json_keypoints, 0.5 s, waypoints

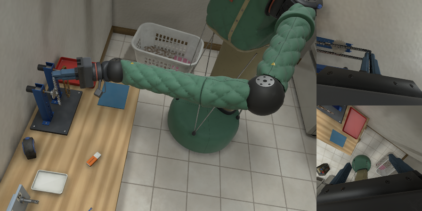R 667 -378 444, 0 0 -100, 0 -100 0, 110. L 993 -68 280, 91 -42 0, 0 0 100, 4. Camera 1206 612 1032, -45 -41 -79, -78 62 12
{"right": {"points": [666.8, -378.4, 564.0, 666.8, -313.2, 444.1, 666.6, -443.2, 443.9]}, "left": {"points": [884.7, -17.3, 279.3, 993.3, -68.0, 292.0, 993.4, -68.1, 267.5]}}

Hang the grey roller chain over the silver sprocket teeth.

{"right": {"points": [666.8, -378.2, 564.0, 666.8, -313.2, 444.0, 666.6, -443.2, 444.0]}, "left": {"points": [945.1, 44.2, 260.8, 1031.7, -38.9, 271.5, 1031.0, -39.7, 251.5]}}
